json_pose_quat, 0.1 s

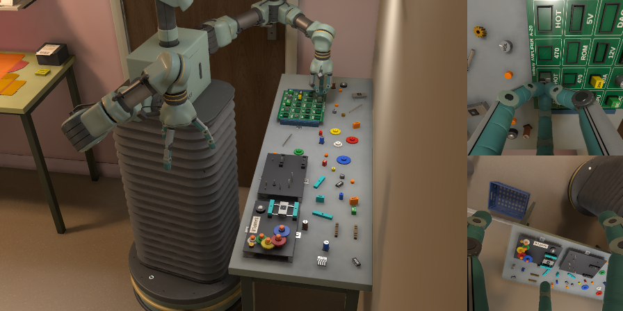R 285 -443 321, 0 0 -100, 0 100 0, 142, tips 0 -82 147, 71 41 147, -71 41 147. L 451 413 64, 1 -1 -100, -76 -65 0, 1, tips 0 7 148, 7 -4 148, -8 -5 147. Base. Camera 905 -1489 1164, -33 74 -59, 92 38 -4
{"right": {"position": [0.285, -0.443, 0.321], "rotation": [0.001, 0.000, -1.000, 0.000], "gripper": 0.142, "thumb": [0.000, -0.082, 0.147], "index": [0.071, 0.041, 0.147], "middle": [-0.071, 0.041, 0.147]}, "left": {"position": [0.451, 0.413, 0.064], "rotation": [0.003, 0.908, -0.419, 0.005], "gripper": 0.001, "thumb": [0.000, 0.007, 0.148], "index": [0.007, -0.004, 0.148], "middle": [-0.008, -0.005, 0.147]}, "base": [0.000, 0.000, 0.000]}

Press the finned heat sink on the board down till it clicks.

{"left": {"position": [0.450, 0.412, 0.057], "rotation": [0.000, 0.908, -0.420, 0.002], "gripper": 0.000, "thumb": [0.000, 0.004, 0.147], "index": [0.004, -0.002, 0.147], "middle": [-0.003, -0.002, 0.147]}}
